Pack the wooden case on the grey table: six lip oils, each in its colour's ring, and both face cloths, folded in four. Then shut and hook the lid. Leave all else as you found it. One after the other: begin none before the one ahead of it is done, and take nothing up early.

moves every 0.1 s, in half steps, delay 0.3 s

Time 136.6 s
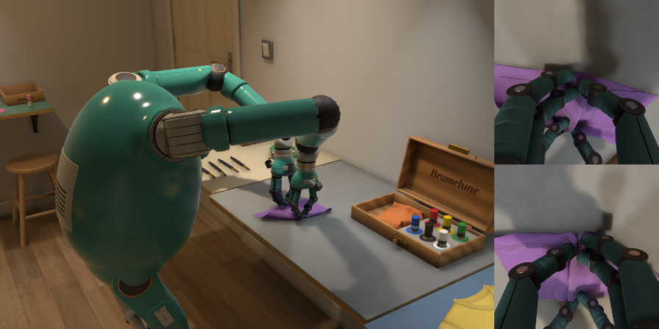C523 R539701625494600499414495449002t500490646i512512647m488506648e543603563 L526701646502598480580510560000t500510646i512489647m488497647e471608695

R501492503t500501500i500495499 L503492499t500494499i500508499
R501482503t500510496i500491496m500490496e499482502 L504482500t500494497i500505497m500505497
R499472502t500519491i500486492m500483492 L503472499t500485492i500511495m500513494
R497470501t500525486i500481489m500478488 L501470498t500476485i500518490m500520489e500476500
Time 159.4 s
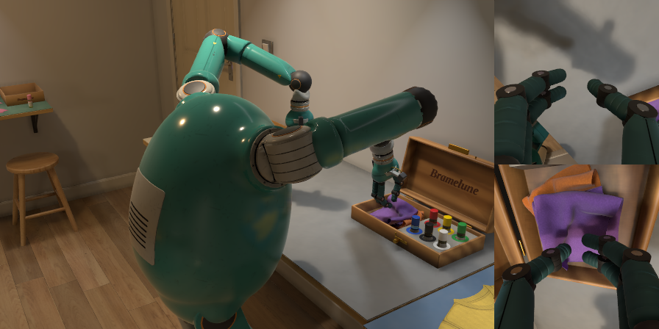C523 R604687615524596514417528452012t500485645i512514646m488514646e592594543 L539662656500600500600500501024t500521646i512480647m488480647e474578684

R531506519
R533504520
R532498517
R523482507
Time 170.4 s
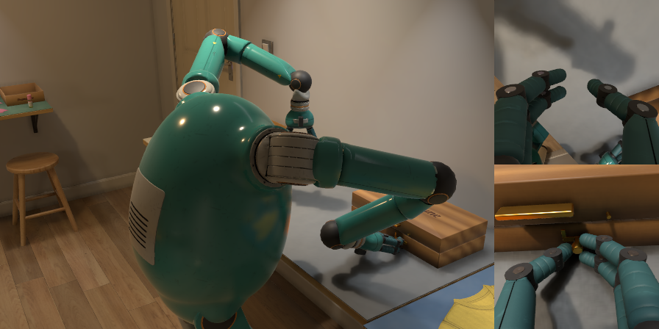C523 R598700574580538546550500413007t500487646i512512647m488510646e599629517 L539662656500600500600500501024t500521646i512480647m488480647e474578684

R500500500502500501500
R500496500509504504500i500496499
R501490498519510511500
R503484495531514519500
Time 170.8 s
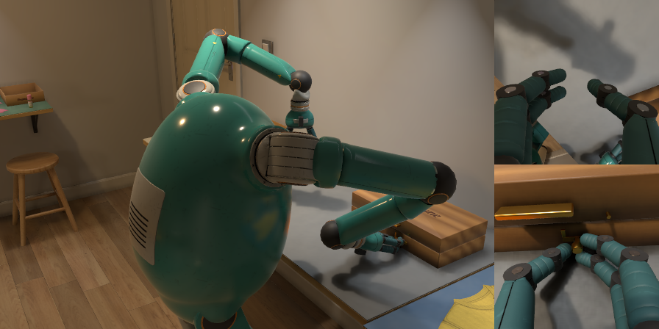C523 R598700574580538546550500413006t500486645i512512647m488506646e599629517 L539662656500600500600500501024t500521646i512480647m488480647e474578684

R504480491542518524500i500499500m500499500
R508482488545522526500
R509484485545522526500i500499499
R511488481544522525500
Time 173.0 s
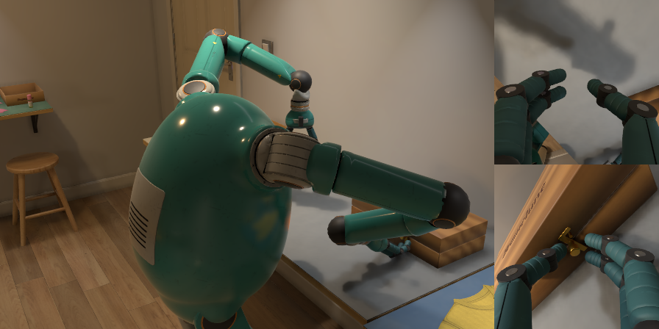C523 R601694568580538546509568428020t500480645i512518647m488518646e598632495 L539662656500600500600500501024t500521646i512480647m488480647e474578684

R467482485476488484500e504492520
R476482489462482478500
R482482491452478471500
R483482490446476468500e508484526
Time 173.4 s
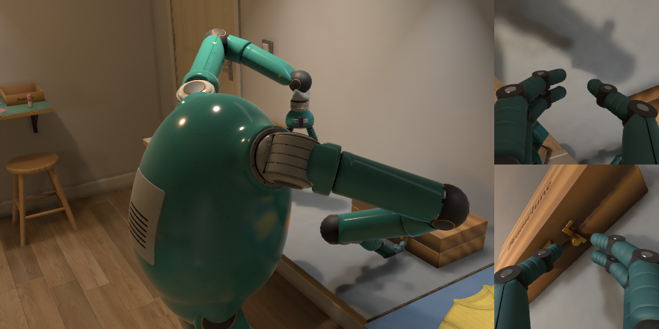C523 R595691565580538547513564425033t500475646i512524647m488525647e598633495 L539662656500600500600500501024t500521646i512480647m488480647e474578684

R483480490445474467500e505488518
R485484491451478473500
R489488495464484479500
R493492497477490487500
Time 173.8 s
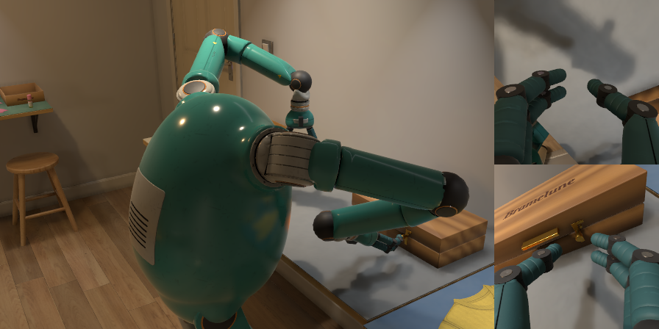C523 R591687563580538546538527412033t500474646i512525647m488525647e600629501 L539662656500600500600500501024t500521646i512480647m488480647e474578684

R499498497490496493500
R500500500
hold
hold
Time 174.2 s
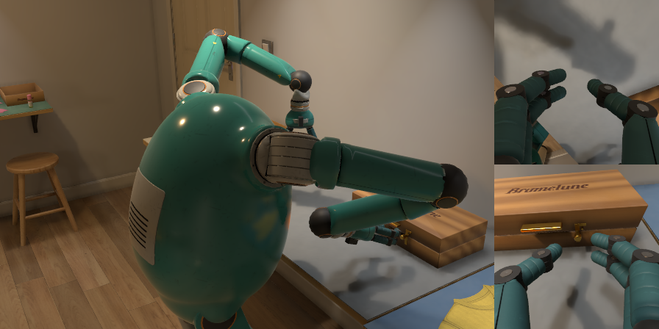C523 R589684562580538546550500413033t500474646i512525647m488525647e600626506 L539662656500600500600500501024t500521646i512480647m488480647e474578684

hold
hold
hold
hold
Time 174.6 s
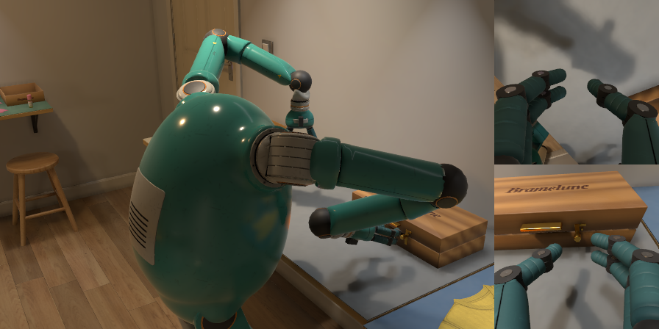C523 R589684562580537546550499413033t500474646i512525647m488525647e600626506 L539662656500600500600500501024t500521646i512480647m488480647e474578684

hold
hold
hold
hold
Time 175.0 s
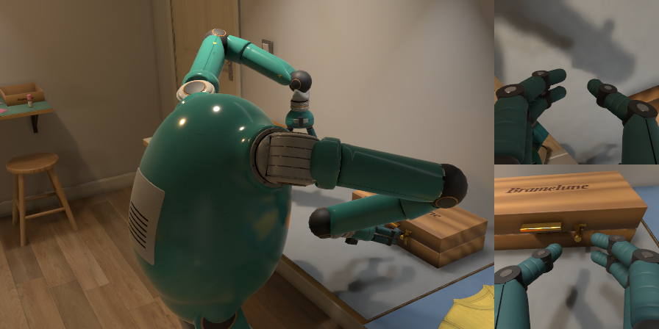C523 R589684562580537546550499413033t500474646i512525647m488525647e600626506 L539662656500600500600500501024t500521646i512480647m488480647e474578684

done
